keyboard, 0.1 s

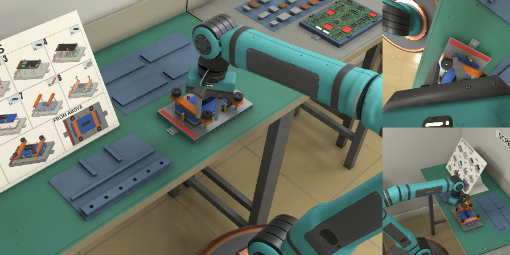R 100 922 1041, 0 100 0, -99 0 14, 33. Camera 984, 4 68 73, 100 -6 0

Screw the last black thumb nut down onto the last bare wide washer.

> a1 q11
